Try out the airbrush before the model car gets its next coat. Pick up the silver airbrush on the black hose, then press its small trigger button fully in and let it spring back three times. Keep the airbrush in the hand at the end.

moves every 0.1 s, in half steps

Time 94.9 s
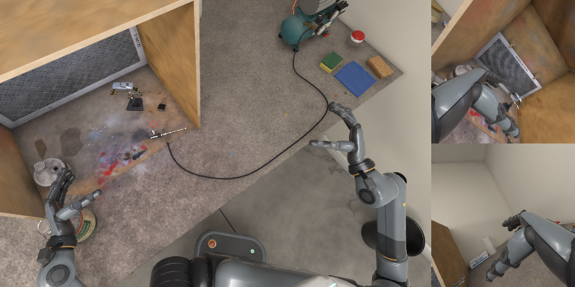C568 R586644325418519554544460580096t517487622i529606624m506607625r482607621e646697215 L418660284549506587587488452096t517513622i529394623m506393625r482393621e474691174

hold
R500496500 L500496500
R500484500e500484500 L500484500e500484500
R500470500e499468498 L500470500e503468501
R500458500e500458500 L500458500e500458500
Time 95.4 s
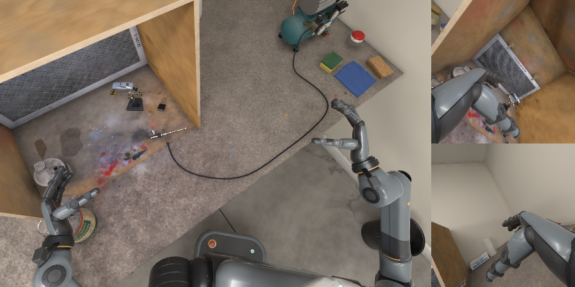C568 R586639325418519554544460580096t517487622i529606624m506607625r482607621e646694215 L418655284549506587587488452096t517513622i529394624m506393625r482393621e474688174

R500450500e502458506 L499450498e494456499
R500450500e502458506 L500450500e494456499
R500456500e501458502 L500456500e497458499
R500458500e500460500 L500460500e500458500
R499458498e500460500 L500458500e500458500
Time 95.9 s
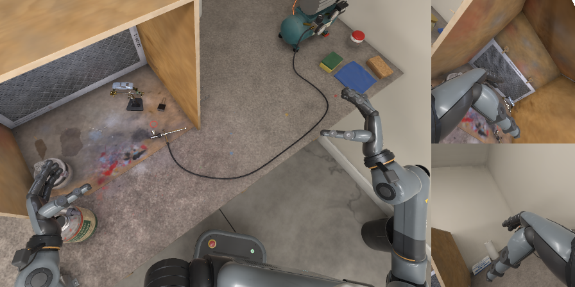C568 R586626325418519554544460580096t517487622i529606624m506607625r482607621e646682216 L418642284549507587587488452096t517513622i529394624m506393625r482393621e473676174

R499462498e499460498 L500460500e500460500
R500462500e501460497 L500462500e503462501
R500460500e500460500 L500462500e501460502
R500462500e500460500 L500462500e500460500
R500470500e498462494 L500468500e506464501
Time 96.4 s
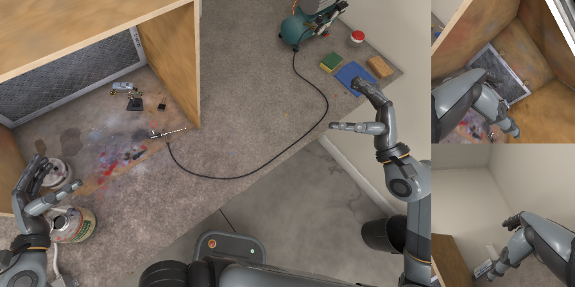C568 R586616325418519554544460580096t517487622i529606624m506607625r482607621e646671216 L418632284549507587587488452096t517513622i529394624m506393625r482393621e473664174

R500484500e499472491 L500482500e508476504
hold
hold
hold
hold
hold
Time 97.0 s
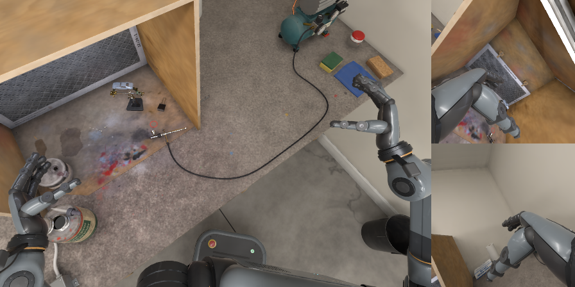C568 R586614325418519554544460580096t517487622i529606623m506607625r482607621e646667215 L418630284549506587587488452096t517513622i529394624m506393625r482393621e474661175

Lm500501500
Lm500515500r501508501
Lm500547486r503537497
Li500501500m500555466r505562472
Lm500541455r504554453
Lm500517466r501526453
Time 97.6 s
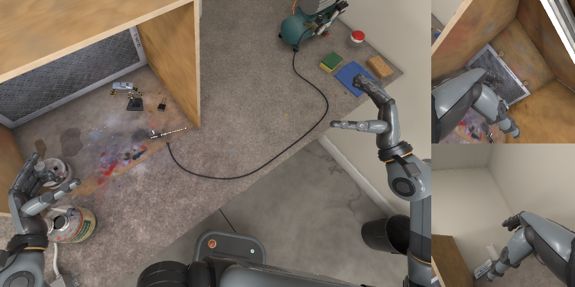C568 R586614325418519554544460580096t517487622i529606623m506607625r482607621e646667215 L418630284549506587587488452073t517513622i529395624m506451592r487455595e474661175

hold
Lm500501494
Lr500500496
L502502506501500494500t500495502i499510502r500500498
L507508517501498483500t500489502i498516500
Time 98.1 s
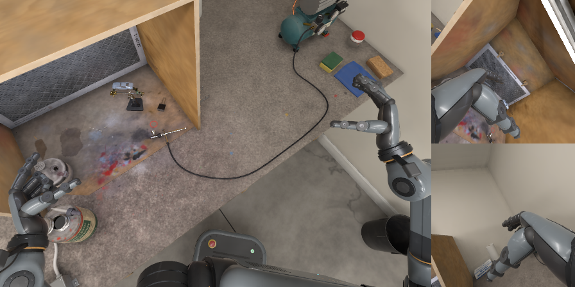C568 R586614325418519554544460580096t517487622i529606623m506607625r482607621e646667215 L418630285549505587587487452069t517512622i529398624m506456575r487460567e474661175

L510512529501496473500i499515498
L513516534501496466500t500489500i499511492
L514518536499496462500t500490495i499511485
L513518534499496462500t500490490i499511487
L512518533499496462500t500488485i499510493
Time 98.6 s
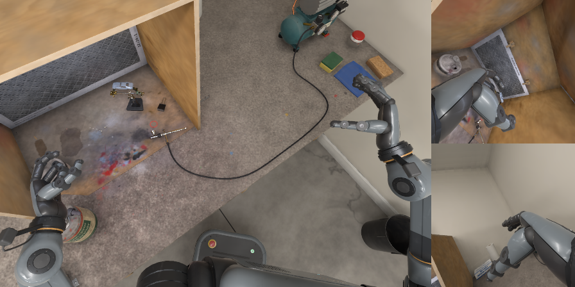C568 R586614325418519554544460580096t517487622i529606623m506607625r482607621e646667215 L421634294545489589580460455037t517493619i527423610m506456575r487460567e470660174

L514518532498496463500t500489488i499510498
L514518529498496463500t500489493i499505500
L513518527496494462500t500490498i500504500e473478491
L514518525495494463500t500499499i500503499e475484498
L513520523495496463500t500497499i499509497m500500498r500500498e485504510
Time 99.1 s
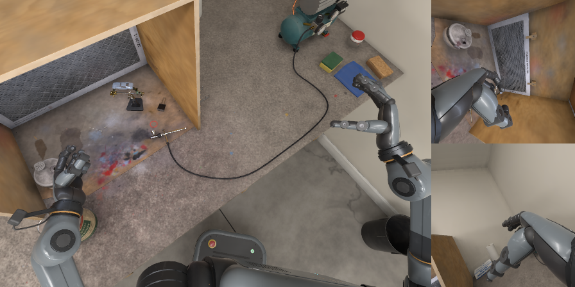C568 R586614325418519554544460580096t517487622i529606623m506607625r482607621e646667215 L425638302535477591562433459017t517478608i526432609m506456575r487460567e464657174

L513520523495496463500t500499500i500500501m500501500r500499500e486504512
L514520522493494464500t500497500i500498501m500500501r500500501e479494504
L516520521491494465500r500500501e475490502
L516520521491494465500e474490505
L515520519491494465500t500499500
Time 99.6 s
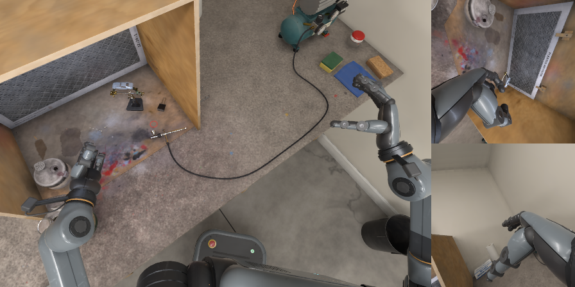C568 R586614325418519554544460580096t517487622i529606623m506607625r482607621e646667215 L428643308522472593539415465015t517476607i526433609m506456575r487460567e459656176

R500500500 L517522518490494463500
L518522517490494463500
L518520517491494465500
L518520517491492465500
L520522516490492466500
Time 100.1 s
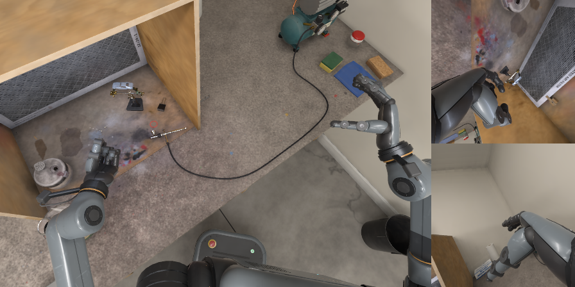C568 R586614325418519554544460580096t517487622i529606623m506607625r482607621e646667215 L432649313507474596509404474014t517475607i526433609m506456575r487460567e454657179

L520524516490494466500
L523524516489492464500
L523524516489492464500
L523522516490492466500
L523524516487492466500e488512522
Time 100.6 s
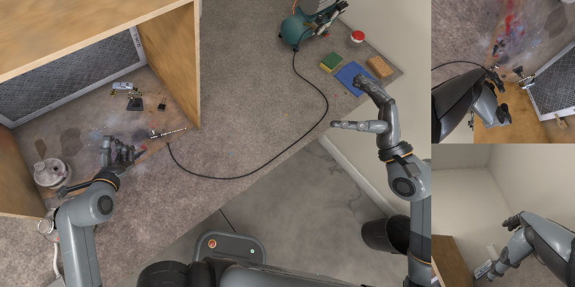C568 R586614325418519554544460580096t517487622i529606623m506607625r482607621e646667215 L438657319491485598475405483014t517475607i526433609m506456575r487460567e452661185

L523526513487490466500e489512524
L522526515488490467500e494514523
L524526515488490467500e488508522
L525526517488490467500e489508524
L525526517489490464500e496516527
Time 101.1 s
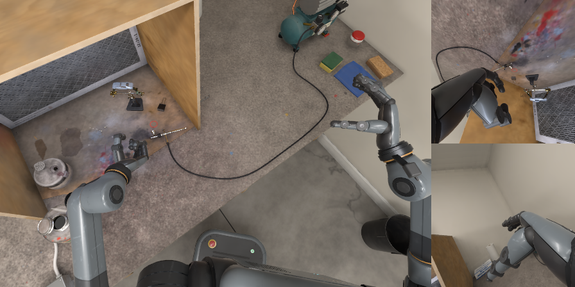C568 R586614325418519554544460580096t517487622i529606623m506607625r482607621e646667215 L444665323480501598446416490014t517475607i526433609m506456575r487460567e450664192

L525528517487488466500
L525530517488488467500
L525528517488488467500
L524528518488488467500
L524530518488486467500
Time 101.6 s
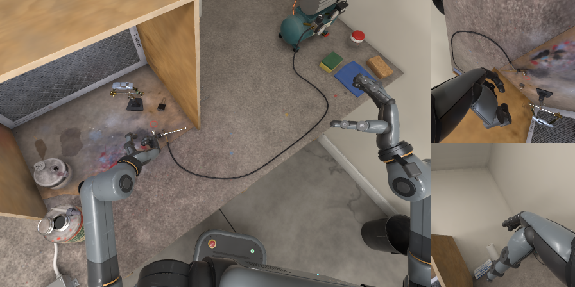C568 R586614325418519554544460580096t517487622i529606623m506607625r482607621e646667215 L451674328472520594423437490014t517475607i526433609m506456575r487460567e452670200

L525530520488486467500
L523532521488486467500
L523532521488486467500
L520532520489484469500
L520532520489484469500
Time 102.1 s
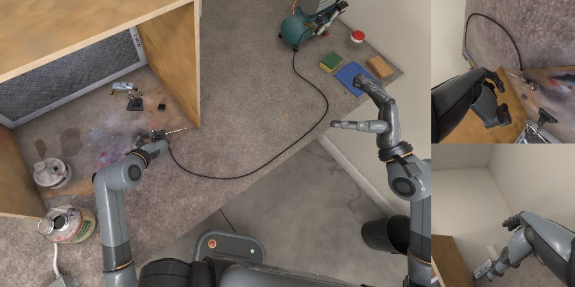C568 R586614325418519554544460580096t517487622i529606623m506607625r482607621e646667215 L457684333468540586409462484014t517475607i526433609m506456575r487460567e457676208

L519532521490484466500
L517534522491482468500
L515534523491482468500
L515534523491482468500
L513530523491482472500
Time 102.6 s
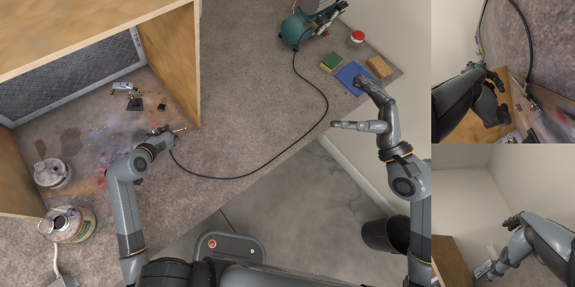C568 R586614325418519554544460580096t517487622i529606623m506607625r482607621e646667215 L462694339470557576405490470014t517475607i526433609m506456575r487460567e465681215

L508526519493484478500e514506517
L503518512497490485500e501500509
L501506504498496494500
L500500500
hold
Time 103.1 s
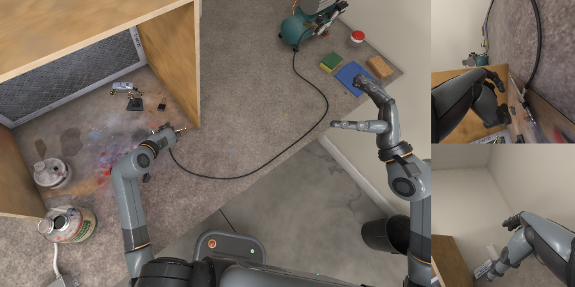C568 R586614325418519554544460580096t517487622i529606623m506607625r482607621e646667215 L463698342471564572407500462014t517475607i526433609m506456575r487460567e466682218

hold
L502512499498492489500e497498492
L503524498496484479500e497496488
L504528495496482476500e505500490
L504528495496482476500e505500490
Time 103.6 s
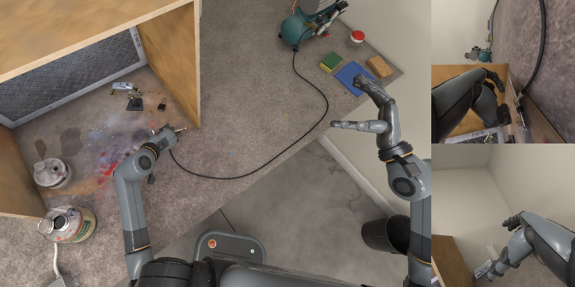C568 R586614325418519554544460580096t517487622i529606623m506607625r482607621e646667215 L464702342473569567412511454014t517475607i526433609m506456575r487460567e466681216

L505532497495484477500e501498490
L503532498495486482500e503500493
L501532497498492489500e496498493
L502528499e481492493
L500520500e485494495
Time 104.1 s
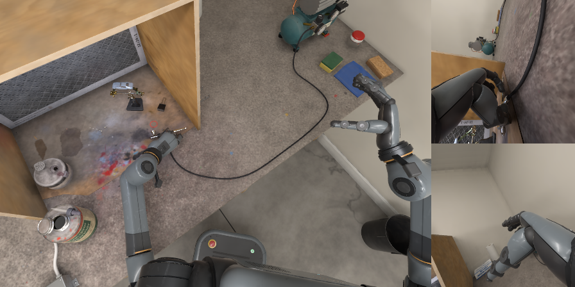C568 R586614325418519554544460580096t517487622i529606623m506607625r482607621e646667215 L465711341476574562419521444014t517475607i526433609m506456575r487460567e465681214

L499514498
hold
L500506500t501501501
hold
hold
Lt502496501i500505500
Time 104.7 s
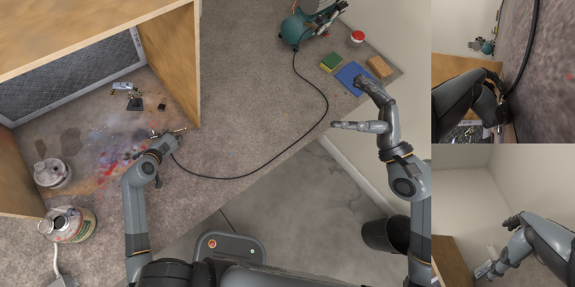C568 R586614325418519554544460580096t517487622i529606623m506607625r482607621e646667215 L465712341476574563419520445013t516474607i526433609m506456575r487460567e464680214

hold
Lt501496501i499505500
L501506502i499505500
hold
Lt501498500i499505500
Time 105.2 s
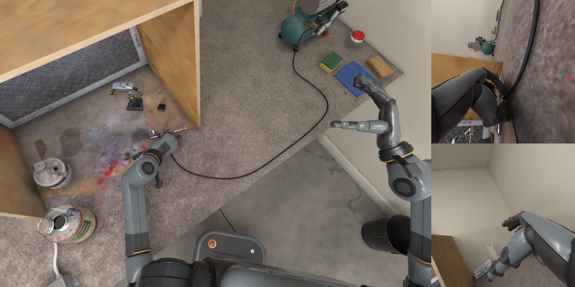C568 R587614325418519554544460580096t517487622i529606623m506607625r482607621e646667215 L465712341476574563419521445006t516470608i525440609m506456575r487460567e464680214

Lt501497500i499505500
Rt517509502i501507497m500503500r500501500 Lt501502500
Rt548538497i502518491m500516497r499508497 Li500505500
Rt559568480i503530480m500531489r498520491 L496508501i500505500
Rt537587460i503528478m500531486r497525486 Li499505500
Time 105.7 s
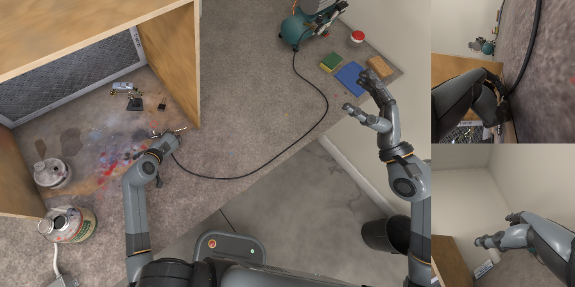C568 R587614325418519554544460580086t565522619i531624614m506624621r481616618e646667215 L465712341476574563419521445004t517471607i525444609m506456575r487460567e464681214

R498500501t496580455m500527482r497526482 Li499505500
Rt478551470i501506493m500514489 Lt500499500i500501500
Rt485519490i500502497m500506494r499506495 Lt501497499i500501499m500500497r500500498
Rt494501503i499491509m500493505r500499500 Lr500500497
Rt496486511i496463526m500461519r503475515 Li500503499m500500497r500500497
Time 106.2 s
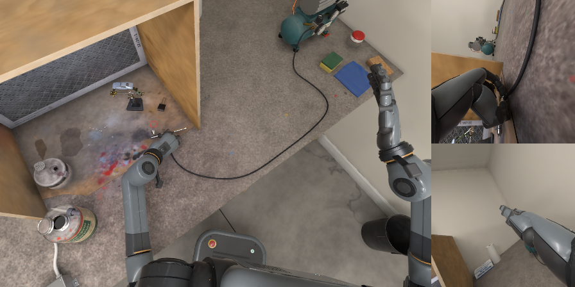C568 R587614325418519554544460580025t563598578i532636604m506644609r479639603e646667215 L465712341476574563419521445002t517469607i525445608m506456573r487460565e464681214

Rt487473513i493430528m500414506r507427513 Lm500500497r500500497
Rt475462507i492422514m500409469r508407477 Lt500499500m500500497
Rt467459497i495448501m500441452r505432451 Lr500499498
Rt474469493m500480465r501474456 L496508498
Rt487485494i500496499
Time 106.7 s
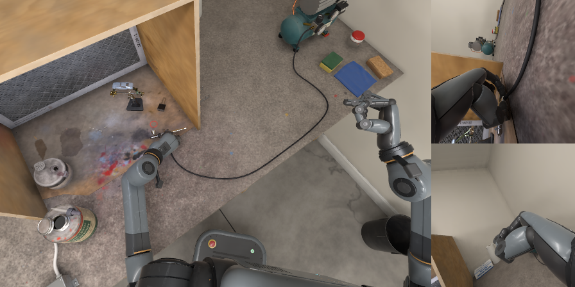C568 R587614325418519554544460580000t535550587i523541621m506544577r487541570e646667215 L465712341476574563419521445002t517469607i525445608m506456569r487459561e464681214

Rt491495493i500502501m500499496r500499494 Lt500498500
R494502502t491494496i501509503 L496506498t501496499i500506498
R480510506495494496500t491495494i501511504 L496498498t501489496i499512494m500500499
R462520508493488493500t492495495 L496488498t503484492i499516489m500500498r500500498
R441532512488482489500t492495494i501514506 L501470497t502486494i499514491m500500497r500500497
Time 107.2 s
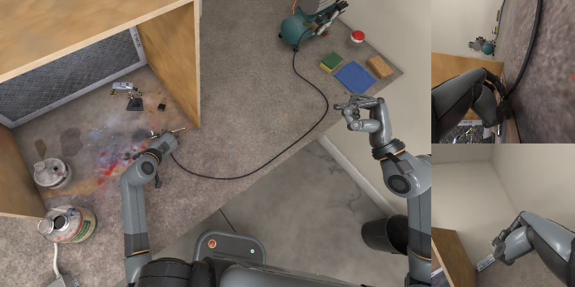C568 R580617326416524548537461584000t535546586i523535618m506544575r487540567e647666217 L465710341476574562419521444001t516468607i525446609m506456568r487459560e464680213

R426540515486478485500t492495496i501515506e507486551 L505454490502504499500t502491496i499510493m500500497
R419544515485474484500t493494495e502486561 L519444466503518498500t502494498i499508495m500500497r500499497
R418546513483474485500e498484563 L531442446506530498500t503493497i499509493m500500497
R421548514482474483500t494494495i501517507e492484565 L536446438508534497500t503491496i499511492m500499498
R421550514482474483500t494493495i501518507 L540448438509536496500t503489495i499512492r500499499
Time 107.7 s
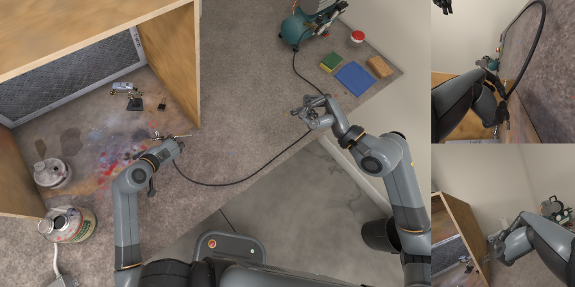C568 R560629329412541524513471595000t535546585i522535618m506544575r487540567e647662233 L471697330489572569411524461001t517468607i524447609m506455564r486458557e460676205

R423556514484478487500 L549452447509536496500t503487494i499513491
R428562514487482487500t495493495 L556458458508536495500t503485493i499514490
R432570513487484487500 L567464471509536492500t503484492i499515489
R436572511486488490500 L575470480511536491500t504482492i499517489e509510511
R437576510486490490500t496495496 L581474485512534490500
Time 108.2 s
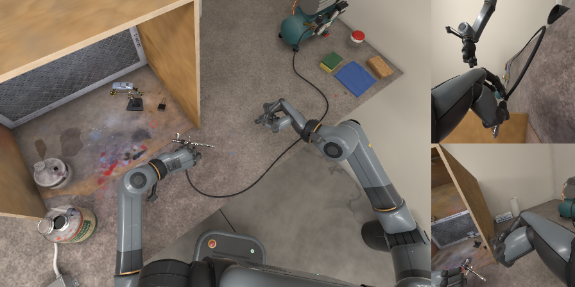C568 R540648331415553503493484598000t536544585i522535618m506544575r487540567e640662247 L489685320517564575405531495001t516468608i524447609m506455563r486457556e460675202

R443574511488490489500t496494495e460512531 L583476488512534490500
R449566510489490490500t494494495 L584474490511534491500
R455556508491492494500t494495496 L581476492511534491500
R466544506494494494500t495495496 L565482493509528492500
R476532504495496496500 L546486494506520494500
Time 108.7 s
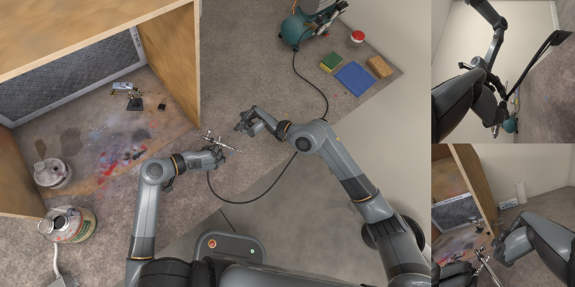C568 R526666333420560489483495598000t536544584i522535618m506544575r487540567e630664254 L513678318546553571412538529000t516468609i524448610m506455563r486457556e461678210

R487516502t494495495 L526492495503510498500
R497504499499500498500t494496496
hold
Rt495495495
R500500500t496495495
Rt494495495
hold
Rt495495495
Rt496496496
Rt494495495 Lt504482490i499517486
R500502500t494496496
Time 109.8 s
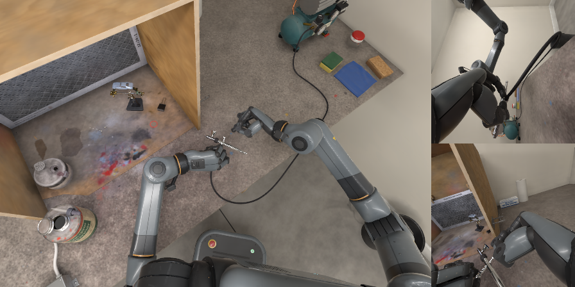C568 R525667333421560488482496598000t536544584i522535618m506544575r487540567e629663255 L515678317548552570413538531000t516468609i524448610m506455563r486457556e461679211

R494510502497496499500t494495495
R489520502494494499500t495495495
R488524503494492499500
R489526505494492499500t494496496
R489526505494492499500t494495495
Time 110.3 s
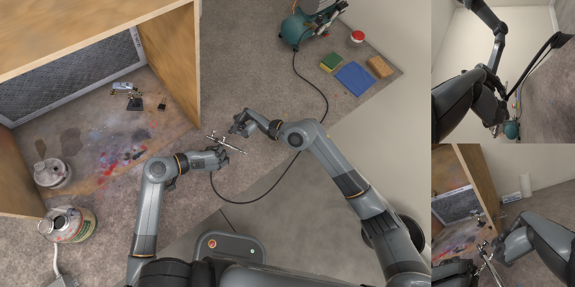C568 R523672334422560482478500597000t536543584i522535618m506544575r487540567e626664257 L515678318548552570413538531000t516468608i524448610m506455563r486457556e461679211

R487524502494492499500t495495495
R486518493t495496496
R486510485t495495495
R487504484500500500500t494496495
R490502488t496497497
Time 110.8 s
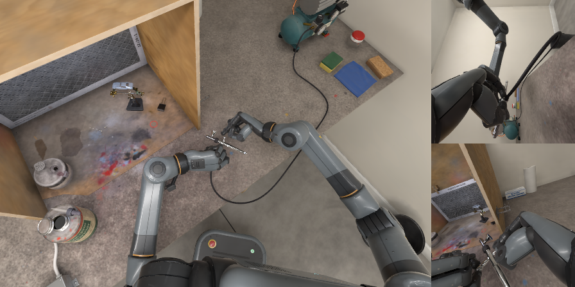C568 R519677332423560477473503596000t531541581i524548624m506544575r487540567e624664257 L515678317548552570413538531000t516468608i524448610m506455563r486457556e461679211

R493502493t497499498i500503501
Rt497500498
Rt498501498i500501500
Rt498501498
R502498499i500501500
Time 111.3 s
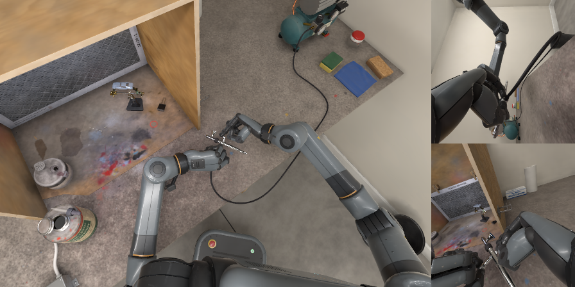C568 R518677331424560477473503596000t527541582i523547624m506544575r487540567e624665257 L515678318548552570413538531000t516468608i524448610m506455563r486457556e461679211

R503490505t499501499i500503501
R507484510
R513486508t499501498e500498500
R520494506i500502501
R522500497t499501498i500501500
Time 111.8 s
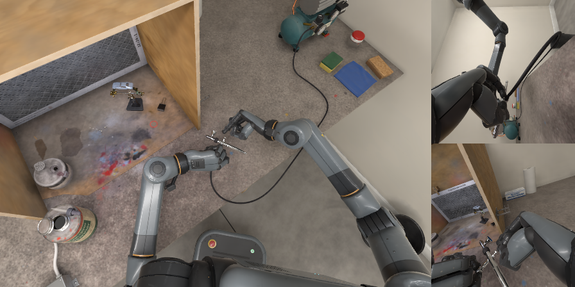C568 R520674332423560477473503596000t526542581i524547624m506544575r487540567e624664257 L515678318548552570413538531000t516468608i524448610m506455563r486457556e461679211

R518504491t499502498
R503504483
R491504482t499501499i500499500
R485506484i500499500
R487504487t499501500i500498500
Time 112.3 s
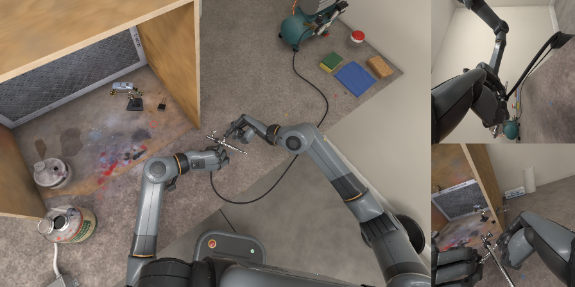C568 R522675329424560477473503596000t525544581i524548624m506544575r487540567e626665255 L515678317548552570413538531000t516468608i524448610m506455563r486457556e461679211

R493502493
hold
Ri500498499
Ri500499500
hold
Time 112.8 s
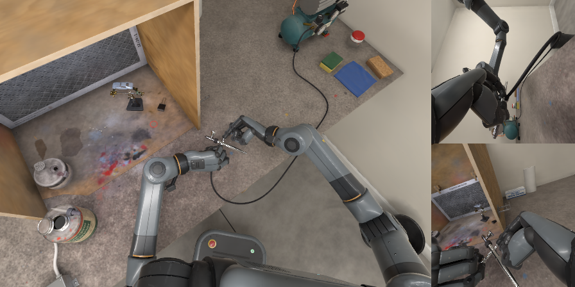C568 R520676328423560477474503596000t524544581i524548624m506544575r487540567e626665255 L514678317548552570413538531000t517468608i524448610m506455563r486457556e461679211

R497502495i500499500
Ri500497499
R497502495
hold
hold
R502500503i500496499
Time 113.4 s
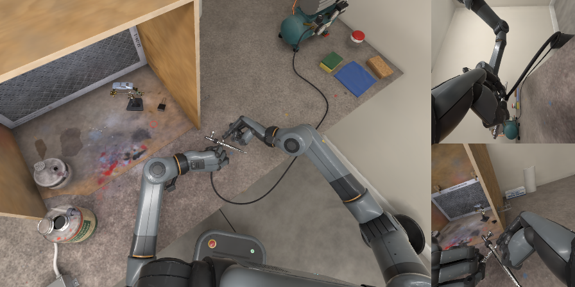C568 R520676328423560477474503596000t524544581i524549624m506544575r487540567e626665255 L514678317548552570413538531000t517468608i524448610m506455563r486457556e461678211

R508498509
R513496513i500496499
R513496513
R507496507i500499500
R500498500i500500501
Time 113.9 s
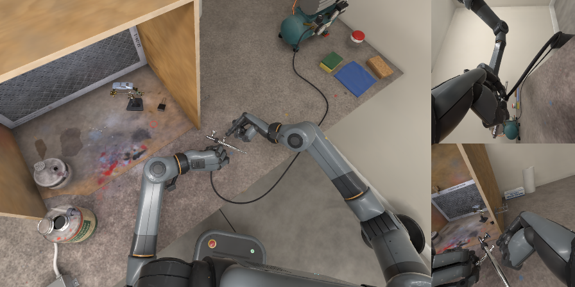C568 R523675331423560477473503596000t524544581i523547624m506544575r487540567e627664256 L515678318548552570413538531000t516468608i524448610m506455563r486457556e461679211

R493502493
R487504487
R486504485
R490502488
R493502490
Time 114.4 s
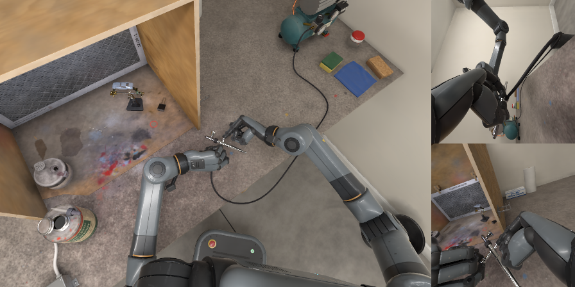C568 R520676328423560477474503596000t524544581i524548624m506544575r487540567e626665255 L514678317548552570413538531000t517468608i524448610m506455563r486457556e461679211

hold
hold
Ri500498499
R498502497
R502500503
R508498509i500498499
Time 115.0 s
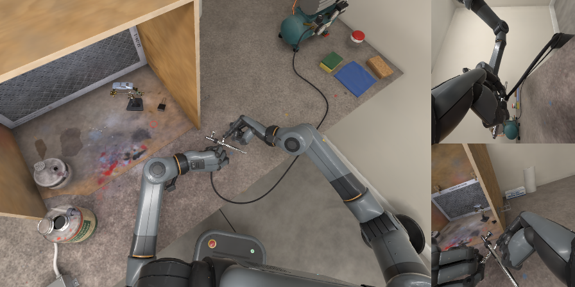C568 R521676328423560477474503596000t524544581i524547624m506544575r487540567e626665255 L514678317548552570413538531000t516468608i524448610m506455563r486457556e461678211

R512498511
R513496513
hold
R500498500i500500501
R493502493
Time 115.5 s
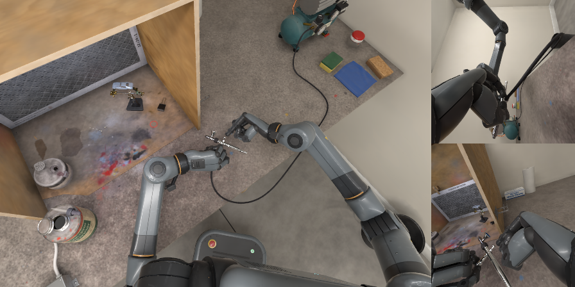C568 R523675331424560477473503596000t524544581i523547624m506544575r487540567e627664256 L515678318548552570413538531000t516468608i524448610m506455563r486457556e461679211

R488504486
R487504484i500499500
R490504488i500503501
R493504493i500501501
Ri500498499
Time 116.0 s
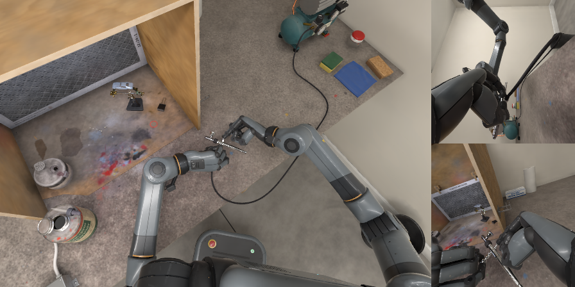C568 R520676328423560477474503596000t524544581i524549625m506544575r487540567e627665255 L514678317548552570413538531000t517468608i524448610m506455563r486457556e461678211

Ri500497499
hold
R497502495
Ri500497499
R501500502i500496499
R507498507
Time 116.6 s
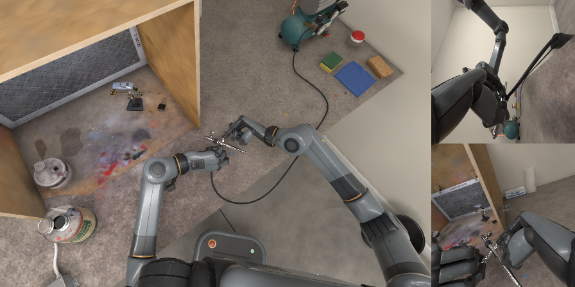C568 R520676328423560477474503596000t524544581i524549624m506544575r487540567e627664255 L514678317548552570413538531000t517468608i524448610m506455563r486457556e461678211

R513496513i500496499e497502502
R517496518
R525486520i500499500
R538474521i500499500
R546468523i500501500
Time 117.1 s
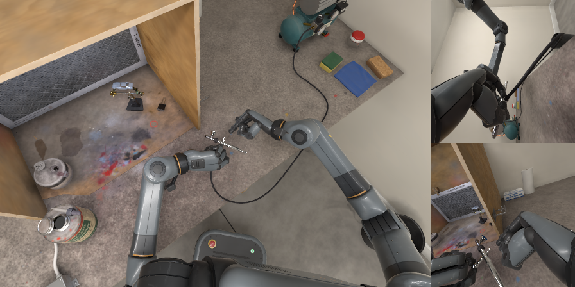C568 R527672333424560477473503596000t524544580i523547624m506544575r487540567e628663256 L515678318548552570413538531000t516468608i524448610m506455563r486457556e461679211

R546466523
R539470520
R531476515
R518486510
R507494503
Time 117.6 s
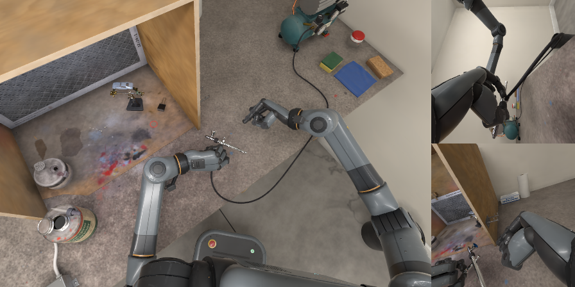C568 R536665338423560477473503596000t524544581i523547624m506544575r487540567e632659258 L515678318548552570413538531000t516468608i524448610m506455563r486457556e461679211

hold
hold
hold
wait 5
Lt505482491i499517485
hold
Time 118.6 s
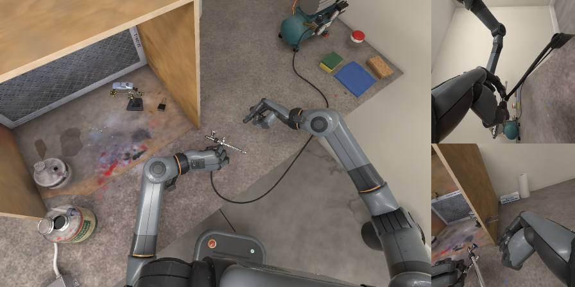C568 R536665338424560477473503596000t524544581i523547624m506544575r487540567e632659258 L515678318548552570413538531000t516468609i524448610m506455563r486457556e461679211

hold
hold
hold
hold
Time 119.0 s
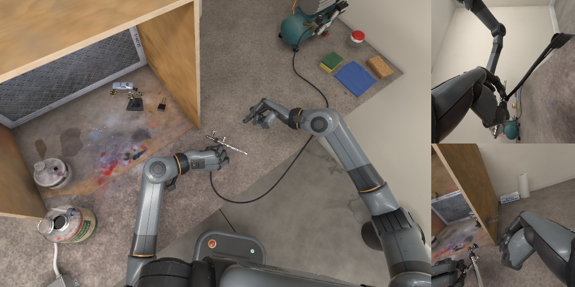C568 R536665338424560477473503596000t524544581i523547624m506544575r487540567e632659258 L515678318548552570413538531001t516468609i524448610m506455563r486457556e461679211

hold
hold
hold
hold
hold
hold
hold
hold
hold
hold
hold
hold
hold
hold
hold
hold
hold
hold
hold
hold
hold
hold
hold
hold
hold
hold
hold
hold
hold
hold
hold
hold
hold
hold
hold
hold
hold
hold
hold
hold
hold
hold
hold
hold
hold
Li499517487
hold
hold
hold
hold
hold
hold
hold
hold
hold
hold
hold
hold
hold
hold
hold
hold
hold
hold
hold
hold
hold
hold
hold
hold
hold
hold
hold
hold
hold
hold
hold
hold
hold
hold
hold
hold
hold
Lt506481490
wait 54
done
